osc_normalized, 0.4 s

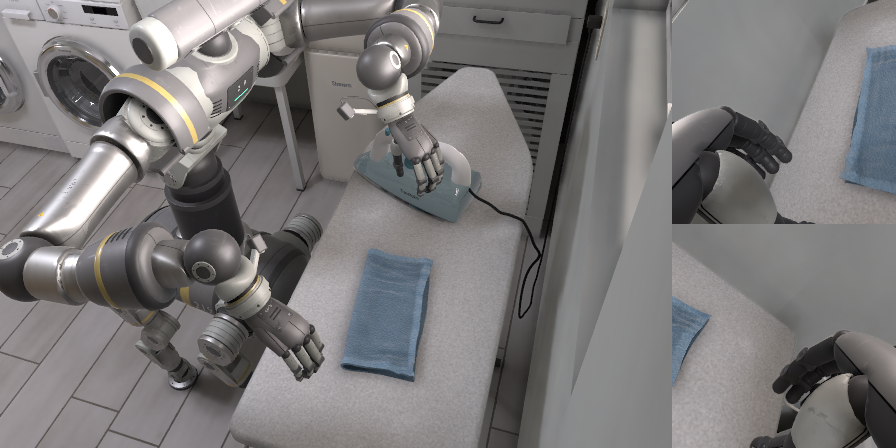R 606 -426 1014, 0 0 -100, 100 -3 0, 36, tips 13 15 105, 18 63 106, 3 64 105, -11 64 102, -23 66 92. L 622 -53 1050, 1 1 -100, -89 46 0, 49, tips 12 -9 104, 18 -70 105, 3 -70 105, -10 -71 102, -23 -73 92. Camera 955 -814 1784, -39 59 -71, 88 47 -9

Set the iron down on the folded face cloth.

[-0.063, -0.060, 0.033, 0.002, -0.008, -0.045, 0.11, 0.000, 0.000, 0.000, 0.000, 0.000, 0.000, 0.000, 0.000, 0.000, 0.000, 0.000, 0.000, 0.000, 0.000, 0.000, -0.084, 0.198, 0.047, -0.006, 0.008, -0.429, -0.32, 0.000, 0.006, 0.000, 0.000, -0.015, 0.000, 0.003, -0.011, 0.000, 0.000, -0.015, 0.000, 0.000, -0.014, 0.000]
